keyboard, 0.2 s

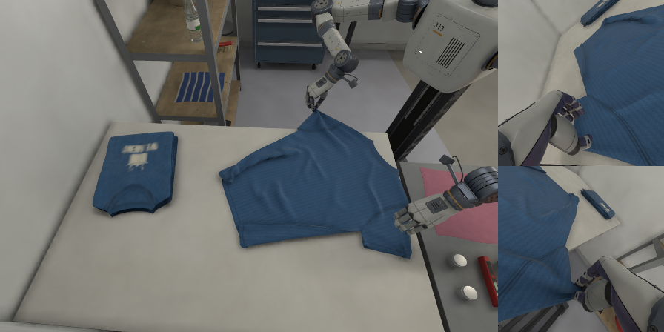R 274 799 822, 1 100 0, -95 1 -30, 1, tips 16 36 124, 22 53 126, 6 53 126, -12 47 122, -27 49 110. L 476 752 280, 1 100 0, 97 -1 26, 40, tips 15 -19 124, 21 -74 125, 4 -75 125, -12 -74 121, -27 -76 109. Base. Camera 1641, -2 84 54, 100 2 0

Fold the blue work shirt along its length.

R> x1 L> f6 s35 q1 x1
